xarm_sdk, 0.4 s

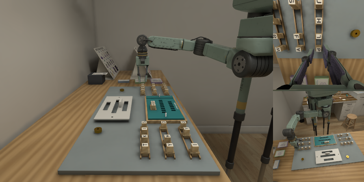R 563 -486 82, 0 1 -100, 98 -22 0, 28. Base. Camera 811 582 340, -18 -94 -30, -98 19 -2
arm.set_servo_cartesian([563.1, -485.6, 81.5, -179.9, -0.3, 77.5])
arm.set_gripper_position(201)
base.move(0.0, 0.0, 0.0)

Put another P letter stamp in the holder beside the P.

arm.set_servo_cartesian([563.3, -485.8, 77.5, -179.9, 0.0, 77.5])
base.move(-0.2, 0.1, 0.0)
